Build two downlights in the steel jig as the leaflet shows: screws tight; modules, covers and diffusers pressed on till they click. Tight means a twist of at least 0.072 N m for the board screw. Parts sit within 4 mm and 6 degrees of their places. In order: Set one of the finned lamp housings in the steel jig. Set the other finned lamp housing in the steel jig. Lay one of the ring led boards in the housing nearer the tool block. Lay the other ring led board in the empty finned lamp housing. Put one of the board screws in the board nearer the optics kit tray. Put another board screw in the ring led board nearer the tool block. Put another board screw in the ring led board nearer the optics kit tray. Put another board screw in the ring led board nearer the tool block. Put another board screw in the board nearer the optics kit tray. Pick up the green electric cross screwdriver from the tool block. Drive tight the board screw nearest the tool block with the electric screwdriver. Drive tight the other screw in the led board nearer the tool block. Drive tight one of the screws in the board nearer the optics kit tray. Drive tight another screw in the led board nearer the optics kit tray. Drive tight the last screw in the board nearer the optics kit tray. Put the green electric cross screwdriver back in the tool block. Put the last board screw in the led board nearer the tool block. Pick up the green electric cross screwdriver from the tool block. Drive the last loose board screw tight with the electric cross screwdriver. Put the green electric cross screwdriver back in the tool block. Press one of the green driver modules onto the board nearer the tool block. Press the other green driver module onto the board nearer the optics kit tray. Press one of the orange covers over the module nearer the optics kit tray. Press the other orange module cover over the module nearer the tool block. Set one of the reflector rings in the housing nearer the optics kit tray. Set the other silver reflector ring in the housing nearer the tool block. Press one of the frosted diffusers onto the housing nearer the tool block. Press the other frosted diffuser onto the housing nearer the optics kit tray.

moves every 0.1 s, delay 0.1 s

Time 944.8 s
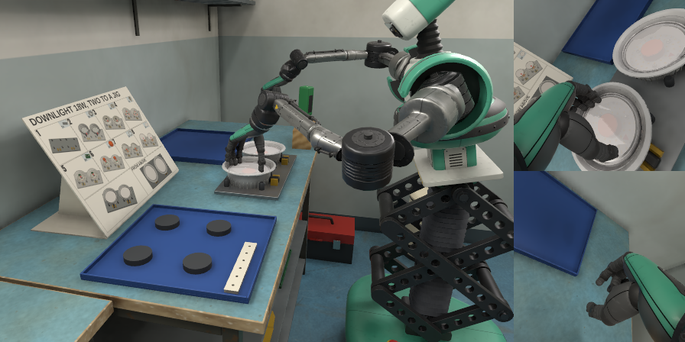C521 R513582633499600500409499541018t515523624i515570626m506544575r490540566l479539559e618530647 L493595513500600500572500431076t515499625i521408625m504407626r488407622l472406607e551560422

hold
L500501500
L500503500m501500499
L501505500
L501505499
L501505499
hold
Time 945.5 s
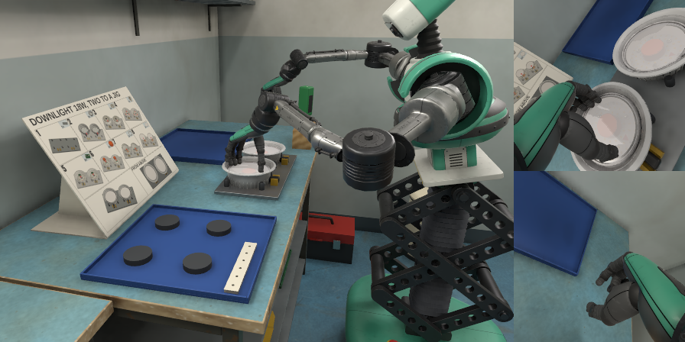C521 R513582633499600500409499541018t515523624i515570626m506544575r490540566l479539559e618530647 L493595513499600500572501431076t515499625i521408625m504407624r488407622l472406607e551560422

L501505500m500500501
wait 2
L500506499m501500502
hold
L499505498
Lt499499499
L499506498
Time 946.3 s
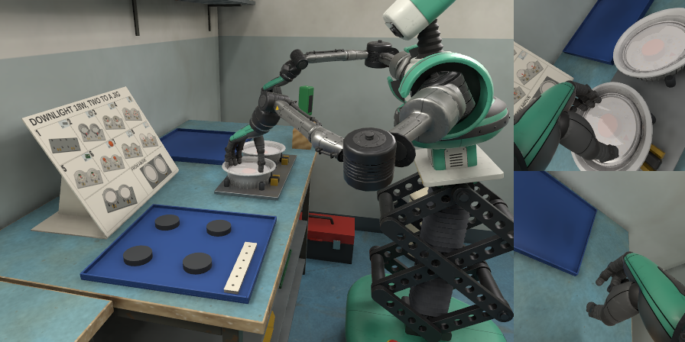C521 R513582633499600500409499541018t515523624i515570626m506544575r490540566l479539559e618530647 L493595513499600501572501431076t515499625i521408625m505408625r488407622l472406607e551560422

Lt499500500
L499505499m499499501
Lm499498501
Lm498498501
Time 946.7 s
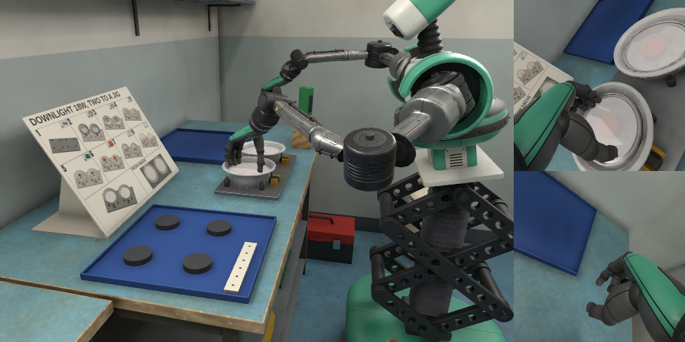C521 R513582633499600500409499541018t515523624i515570626m506544575r490540566l479539559e618530647 L493595513499600501572502431076t515499624i521408625m505409625r488407622l472406607e551560422

hold
Lm498497501
hold
L499500499500500500500t500495500i500506500m499505500r500505500l500503501
L499500498499500499500t500489500i500511500m499511500r500511500l500508502
L499500498t500489500i500512500m500512500r500512500l500511502
L500499499t500489500i500512500m500512500r500512500l500514501
L501499498t500490500i500512500m500512500r500512500l500512500
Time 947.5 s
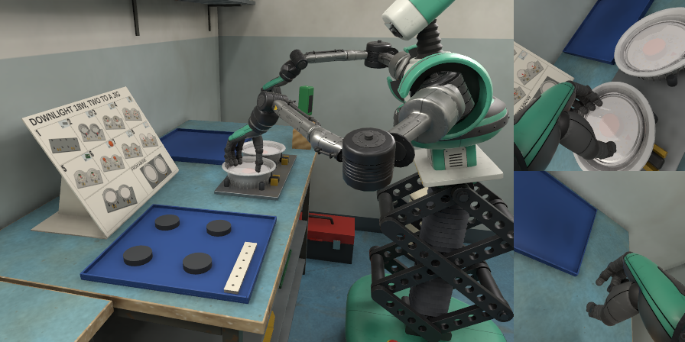C521 R513582633500600500409499541018t515523624i515570626m506544575r490540566l479539559e618530647 L492595513499600500572501430059t515491625i521417625m504416625r488416622l473413609e551560422

L499499497500500499500t500490500i500505500m500505500r500505500l500509500
L497500495i500505500m500505500r500505500l500504500
L496500493t501499500
L496500491t501495499i500506499m500505499
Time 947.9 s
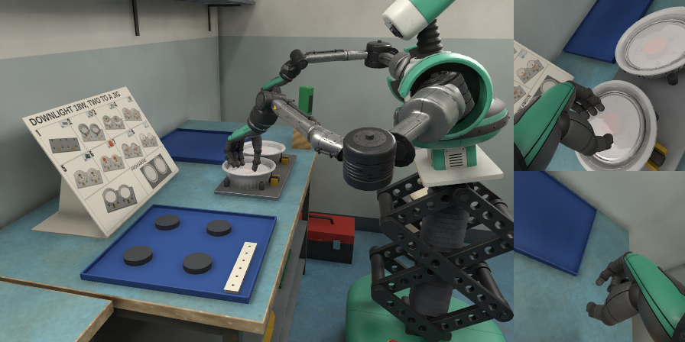C521 R513582633499600500409499541018t515523624i515570626m506544575r490540566l479539559e618530647 L492595511500600500572500430039t515480625i521427625m504426625r488426622l472426609e551560422

L495500490t501490498i500507499m500505499
L495500491
L496500492t499502501i500497501m500499501
L497500494i500495501
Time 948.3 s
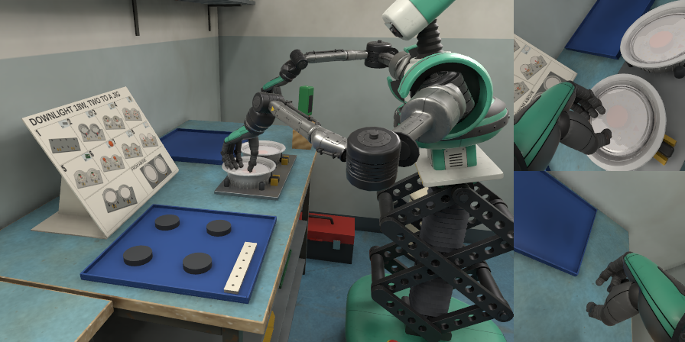C521 R513582633499600500409499541018t515523624i515570626m506544575r490540566l479539559e618530647 L490595508500600500572500430024t516472623i521434625m504431625r488428622l472426609e553559420

L497499495
L498500496t500503500i500497500m500499500
Li500499500
hold
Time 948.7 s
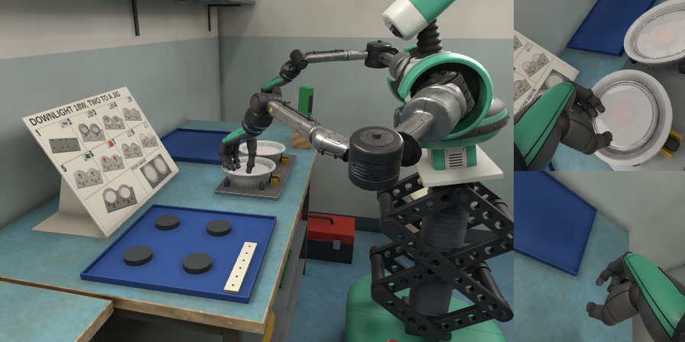C521 R513582633499600500409499541018t515523624i515570626m506544575r490540566l479539559e618530647 L489595505500600500572500430033t515477625i521429625m504429626r488428622l472426609e553559419

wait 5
Lr499499500
hold
hold
hold
L500499500
L502497501
L503492501
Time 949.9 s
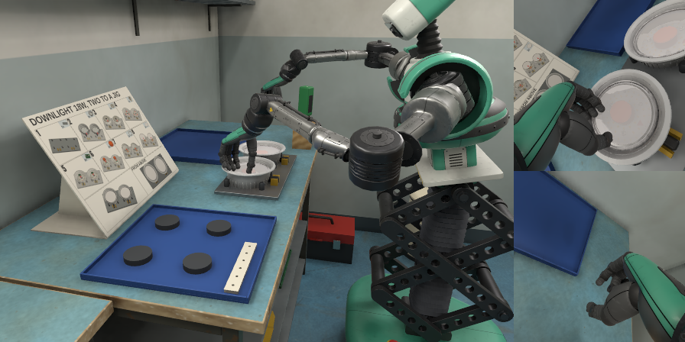C521 R513582633500600500409499541018t515523624i515570626m506544575r490540566l479539559e618530647 L489595505500600500572500430034t515478624i521428625m504429626r487428622l472426609e553559419

L503489501
L501491501
Lr501501500
hold
